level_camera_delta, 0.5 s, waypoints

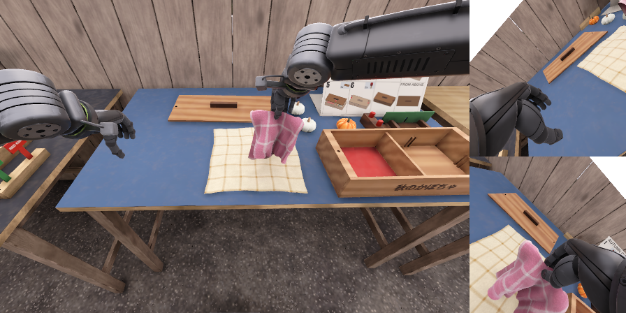R 107 285 423, 0 100 0, -3 0 100, 0, tips 12 38 102, 17 49 105, 3 50 105, -11 45 102, -23 46 92. L -254 300 331, 0 100 9, 1 9 -100, 46, tips 12 -10 104, 18 -68 106, 3 -68 105, -11 -69 102, -23 -70 92. Base. Head 0 46. Camera 482, 0 72 69, 100 0 0

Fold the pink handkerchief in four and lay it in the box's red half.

R501500500500500500500t502510496i500491497m500497499r500500500l500500500 L501500500500500500501t500500500i500500500m500500500r500500500l500500500 B500414500
